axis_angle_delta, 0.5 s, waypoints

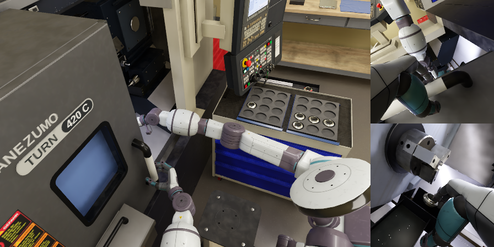R 1198 -193 933, 46 22 -86, 83 24 51, 87, tips 21 4 153, 30 113 155, 6 111 155. L 849 34 1033, 99 3 -14, -3 100 0, 39, tips 22 -29 154, 30 -87 155, 6 -87 155. Camera 379 517 2013, 33 -61 -72, -91 -40 -8

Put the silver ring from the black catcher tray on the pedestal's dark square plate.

right position: -0.4 0.0 0.9; gripper: 8.7; thumb: 0.0 -0.1 0.0; index: -0.2 -0.3 -0.1; middle: 0.1 0.3 0.0
left position: -0.1 0.1 0.0; rotation: 0.24 -0.18 -0.95 0.1; gripper: 3.6; thumb: 0.0 0.0 0.0; index: 0.0 0.4 -0.1
